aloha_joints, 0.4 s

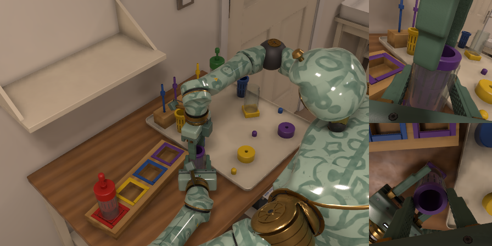R joints 107 11 -94 92 -117 105 34, 474 6 137, 0 1 -100, 22 -97 -1, 49. L joints 67 44 -95 120 -33 -32 -72, 478 -2 83, 59 -79 -13, -80 -60 1, 54. Torso joints 264. Base. Camera -66 707 1017, 48 -58 -66, -79 -61 -4
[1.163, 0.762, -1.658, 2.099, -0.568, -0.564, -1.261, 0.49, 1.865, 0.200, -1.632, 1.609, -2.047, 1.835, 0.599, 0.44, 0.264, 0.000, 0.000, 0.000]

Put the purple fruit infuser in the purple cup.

[1.166, 0.762, -1.660, 2.099, -0.565, -0.565, -1.262, 0.40, 1.867, 0.199, -1.633, 1.606, -2.045, 1.837, 0.596, 0.35, 0.264, 0.000, 0.000, 0.000]
